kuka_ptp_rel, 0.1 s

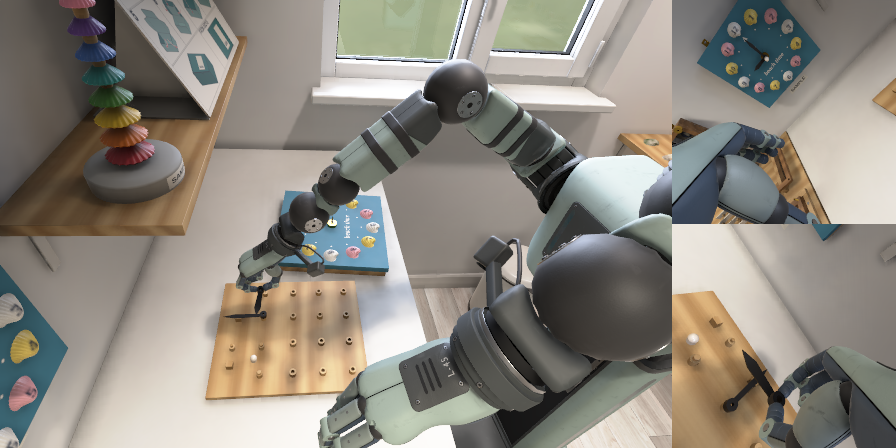R joints 128 -4 3 86 1 -5 3, 638 -156 84, 0 0 -100, 100 4 0, 3, tips 15 27 90, 15 48 92, 5 38 52, -9 35 48. L joints 151 32 56 96 67 -18 -28, 527 195 334, 0 0 -100, -100 0 0, 81, tips 13 10 103, 18 -89 104, 3 -89 105, -11 -90 102. Torso joints 671. Base. Camera 615 303 672, -19 -72 -67, -98 19 7

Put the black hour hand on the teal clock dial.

R: PTP_REL {A1 1.93, A2 1.97, A3 -1.54, A4 4.29, A5 -1.44, A6 2.32, A7 -2.09}
R: GRIP(0.0)
